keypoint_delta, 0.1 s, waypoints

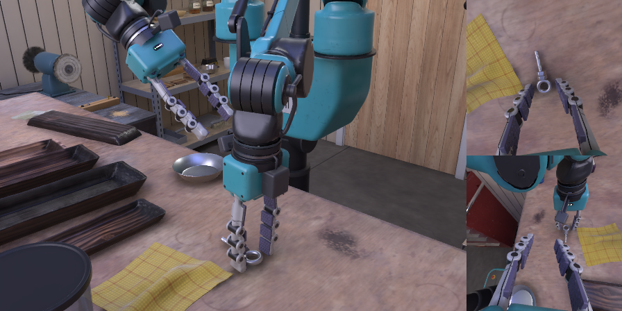R -46 256 724, 63 70 -34, -71 33 -63, 44. L 16 419 592, -4 100 5, 74 0 68, 46. Camera 443, -1 41 91, 100 3 0

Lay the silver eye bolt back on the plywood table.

R500501500 L501463499495501498501500504
